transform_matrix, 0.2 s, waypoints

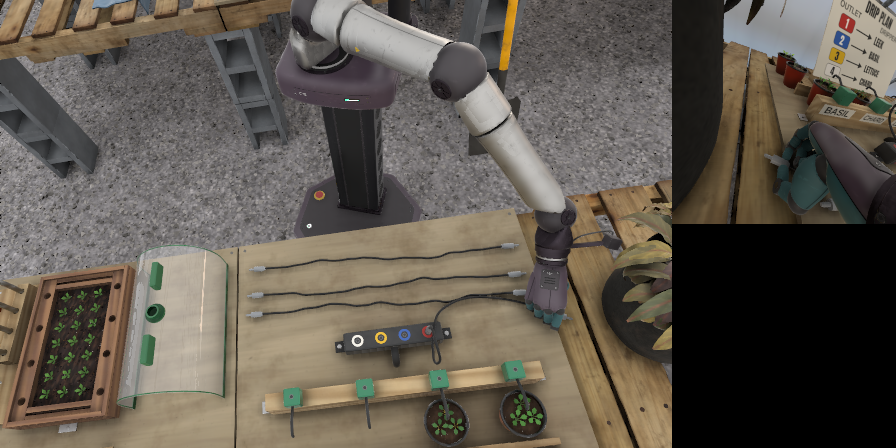R 479 606 -7, 17 27 -95, 98 -12 14, 0, tips 18 35 106, 19 57 107, 6 43 70, -10 40 62, -21 39 56. Base. Camera 845 322 958, -44 -22 -87, -26 96 -11
matrix: 0.072 0.983 0.170 0.479 0.955 -0.117 0.272 0.606 0.287 0.143 -0.947 -0.007; gripper: 0.000; thumb: 0.018 0.035 0.106; index: 0.019 0.057 0.107; middle: 0.006 0.043 0.070; ring: -0.010 0.040 0.062; little: -0.021 0.039 0.056
base: 0.000 0.000 0.000

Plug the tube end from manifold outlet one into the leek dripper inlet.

matrix: 0.062 0.983 0.174 0.478 0.957 -0.108 0.269 0.606 0.283 0.150 -0.947 0.016; thumb: 0.020 0.052 0.097; index: 0.022 0.041 0.098; middle: 0.006 0.043 0.067; ring: -0.010 0.040 0.059; little: -0.021 0.039 0.054
